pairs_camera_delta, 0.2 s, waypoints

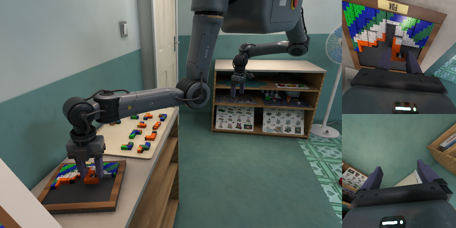R 430 -134 1391, 3 91 41, -72 30 -62, 94. L -243 184 661, 2 91 41, 100 -4 3, 40. Base. Camera 481, -2 -91 -40

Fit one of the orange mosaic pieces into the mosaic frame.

R: position x=+0 y=+0 z=+0 | L: position x=+0 y=+6 z=+3 rotation rx=+0.0 ry=-0.1 rz=+0.0 grip=-11 | base forward=+0 left=+0 turn_left=+0.0
